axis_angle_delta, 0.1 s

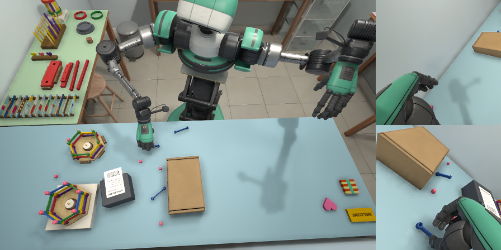R 553 -123 44, -1 0 -100, 93 38 -1, 17, tips 15 31 124, 21 63 125, 4 63 125, -12 63 121, -28 66 109. L 359 458 400, 1 0 -100, -100 0 -1, 96, tips 15 12 123, 21 -106 124, 4 -106 125, -13 -107 122, -28 -104 102. Base. Camera 858 152 912, -46 -14 -88, -31 95 1

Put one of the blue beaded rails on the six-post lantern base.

right position: 0.0 0.0 -0.5; rotation: 0.23 -0.97 -0.09 0.2; gripper: 1.6; thumb: 0.0 0.0 0.0; index: 0.0 0.0 0.0; middle: 0.0 0.0 0.0; ring: 0.0 0.0 0.0
left position: 0.0 0.0 0.0
base: 0.0 0.0 0.0
